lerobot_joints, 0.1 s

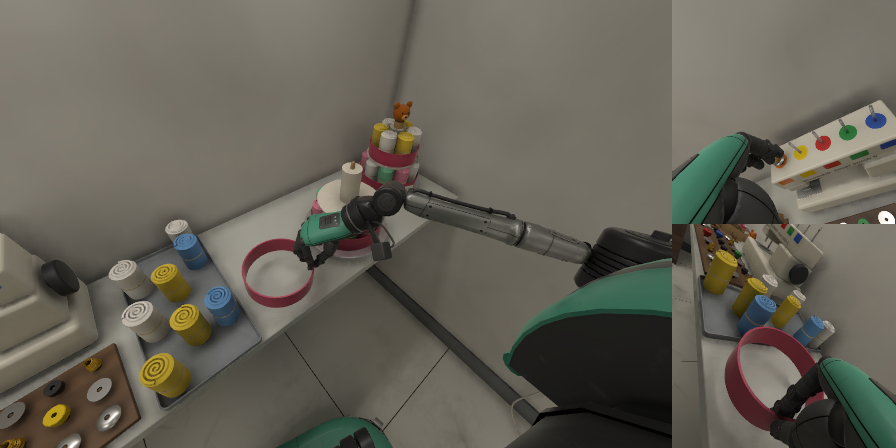R joints 38 63 -47 116 87 -47 -32, 439 -139 60, 6 15 -99, 40 90 16, 0, tips 14 39 125, 23 49 125, 6 54 125, -10 41 58, -21 41 53. L joints 113 105 -71 133 79 -97 54, 353 418 340, 1 0 -100, -86 -51 -1, 96, tips 15 12 123, 21 -106 124, 4 -106 125, -13 -107 122, -28 -104 102. Torso joints 239. Base. Head -24 39. Camera 135 -35 511, 62 -32 -72, -40 -91 5
{"right_j1.pos": 37.9, "right_j2.pos": 63.3, "right_j3.pos": -46.6, "right_j4.pos": 115.7, "right_j5.pos": 86.8, "right_j6.pos": -47.2, "right_j7.pos": -32.4, "right_grip.pos": 0, "right_thumb_x.pos": 13.9, "right_thumb_y.pos": 39.1, "right_thumb_z.pos": 124.8, "right_index_x.pos": 23.3, "right_index_y.pos": 48.8, "right_index_z.pos": 125.1, "right_middle_x.pos": 6.3, "right_middle_y.pos": 53.8, "right_middle_z.pos": 125.1, "right_ring_x.pos": -9.7, "right_ring_y.pos": 41.0, "right_ring_z.pos": 57.5, "right_little_x.pos": -21.5, "right_little_y.pos": 40.9, "right_little_z.pos": 52.6, "left_j1.pos": 113.4, "left_j2.pos": 105.0, "left_j3.pos": -70.8, "left_j4.pos": 133.2, "left_j5.pos": 79.1, "left_j6.pos": -97.0, "left_j7.pos": 53.7, "left_grip.pos": 100, "left_thumb_x.pos": 15.1, "left_thumb_y.pos": 12.0, "left_thumb_z.pos": 123.1, "left_index_x.pos": 21.1, "left_index_y.pos": -105.7, "left_index_z.pos": 124.2, "left_middle_x.pos": 4.0, "left_middle_y.pos": -106.2, "left_middle_z.pos": 125.3, "left_ring_x.pos": -12.5, "left_ring_y.pos": -106.9, "left_ring_z.pos": 121.6, "left_little_x.pos": -28.1, "left_little_y.pos": -104.4, "left_little_z.pos": 102.2, "t1.pos": 238.6, "forward.pos": 0.0, "left.pos": 0.0, "turn_left.pos": 0.0, "pan.pos": -23.9, "tilt.pos": 39.0}

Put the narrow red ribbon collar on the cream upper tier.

{"right_j1.pos": 41.8, "right_j2.pos": 65.6, "right_j3.pos": -43.1, "right_j4.pos": 119.3, "right_j5.pos": 90.3, "right_j6.pos": -52.3, "right_j7.pos": -28.7, "right_grip.pos": 0, "right_thumb_x.pos": 18.7, "right_thumb_y.pos": 62.9, "right_thumb_z.pos": 115.5, "right_index_x.pos": 21.3, "right_index_y.pos": 41.7, "right_index_z.pos": 122.1, "right_middle_x.pos": 5.0, "right_middle_y.pos": 44.0, "right_middle_z.pos": 120.1, "right_ring_x.pos": -9.7, "right_ring_y.pos": 41.5, "right_ring_z.pos": 56.5, "right_little_x.pos": -21.3, "right_little_y.pos": 41.3, "right_little_z.pos": 51.8, "left_j1.pos": 113.4, "left_j2.pos": 105.0, "left_j3.pos": -70.8, "left_j4.pos": 133.2, "left_j5.pos": 79.1, "left_j6.pos": -97.0, "left_j7.pos": 53.7, "left_grip.pos": 100, "left_thumb_x.pos": 15.1, "left_thumb_y.pos": 12.0, "left_thumb_z.pos": 123.1, "left_index_x.pos": 21.1, "left_index_y.pos": -105.7, "left_index_z.pos": 124.2, "left_middle_x.pos": 4.0, "left_middle_y.pos": -106.2, "left_middle_z.pos": 125.3, "left_ring_x.pos": -12.5, "left_ring_y.pos": -106.9, "left_ring_z.pos": 121.6, "left_little_x.pos": -28.1, "left_little_y.pos": -104.4, "left_little_z.pos": 102.2, "t1.pos": 238.7, "forward.pos": 0.0, "left.pos": 0.0, "turn_left.pos": 0.0, "pan.pos": -24.0, "tilt.pos": 39.0}
